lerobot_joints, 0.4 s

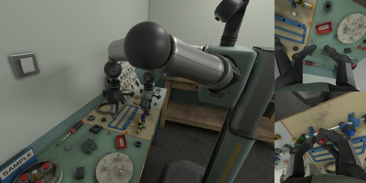R joints 102 -2 -108 100 -70 8 105, 420 77 74, 1 -1 -100, 6 100 -1, 27, tips 0 -19 144, 23 10 143, 0 26 147, -23 9 143. L joints 129 59 -128 113 -80 16 74, 469 360 172, -1 0 -100, -43 90 1, 20, tips 0 19 145, 23 -102 129, 0 -18 147, -23 -102 129. Torso joints 721. Base. Camera 120 790 553, 43 -80 -42, -88 -48 3
{"right_j1.pos": 101.9, "right_j2.pos": -2.5, "right_j3.pos": -108.4, "right_j4.pos": 99.6, "right_j5.pos": -70.1, "right_j6.pos": 8.0, "right_j7.pos": 105.1, "right_grip.pos": 22, "right_thumb_x.pos": 0.0, "right_thumb_y.pos": -19.2, "right_thumb_z.pos": 144.5, "right_index_x.pos": 23.0, "right_index_y.pos": 9.8, "right_index_z.pos": 143.0, "right_middle_x.pos": 0.0, "right_middle_y.pos": 25.9, "right_middle_z.pos": 147.3, "right_ring_x.pos": -23.0, "right_ring_y.pos": 8.6, "right_ring_z.pos": 143.0, "left_j1.pos": 128.6, "left_j2.pos": 59.5, "left_j3.pos": -128.2, "left_j4.pos": 113.3, "left_j5.pos": -79.6, "left_j6.pos": 15.5, "left_j7.pos": 74.1, "left_grip.pos": 16, "left_thumb_x.pos": 0.0, "left_thumb_y.pos": 19.4, "left_thumb_z.pos": 144.7, "left_index_x.pos": 23.0, "left_index_y.pos": -102.2, "left_index_z.pos": 129.5, "left_middle_x.pos": 0.0, "left_middle_y.pos": -18.0, "left_middle_z.pos": 147.0, "left_ring_x.pos": -23.0, "left_ring_y.pos": -102.4, "left_ring_z.pos": 128.9, "t1.pos": 721.3, "forward.pos": 0.0, "left.pos": 0.0, "turn_left.pos": 0.0}

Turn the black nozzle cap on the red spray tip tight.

{"right_j1.pos": 101.9, "right_j2.pos": -2.6, "right_j3.pos": -108.3, "right_j4.pos": 99.4, "right_j5.pos": -70.2, "right_j6.pos": 8.0, "right_j7.pos": 105.5, "right_grip.pos": 13, "right_thumb_x.pos": 0.0, "right_thumb_y.pos": -17.7, "right_thumb_z.pos": 144.0, "right_index_x.pos": 23.0, "right_index_y.pos": 10.3, "right_index_z.pos": 142.6, "right_middle_x.pos": 0.0, "right_middle_y.pos": 23.4, "right_middle_z.pos": 146.8, "right_ring_x.pos": -23.0, "right_ring_y.pos": 8.5, "right_ring_z.pos": 143.5, "left_j1.pos": 128.6, "left_j2.pos": 59.5, "left_j3.pos": -128.2, "left_j4.pos": 113.3, "left_j5.pos": -79.6, "left_j6.pos": 15.5, "left_j7.pos": 74.0, "left_grip.pos": 16, "left_thumb_x.pos": 0.0, "left_thumb_y.pos": 19.5, "left_thumb_z.pos": 144.7, "left_index_x.pos": 23.0, "left_index_y.pos": -102.7, "left_index_z.pos": 129.8, "left_middle_x.pos": 0.0, "left_middle_y.pos": -18.0, "left_middle_z.pos": 146.9, "left_ring_x.pos": -23.0, "left_ring_y.pos": -102.5, "left_ring_z.pos": 128.8, "t1.pos": 721.4, "forward.pos": 0.0, "left.pos": 0.0, "turn_left.pos": 0.0}
